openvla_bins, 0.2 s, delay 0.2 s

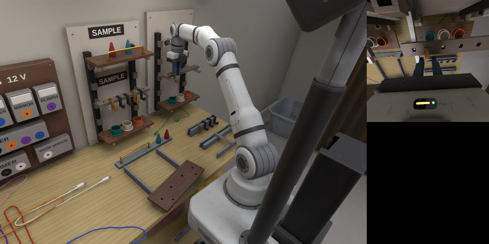R -38 -262 1231, -7 83 55, 68 -36 64, 19. Base. Camera 793, 8 -83 -55

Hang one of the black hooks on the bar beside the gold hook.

149 152 137 128 128 128 55 128 128 128
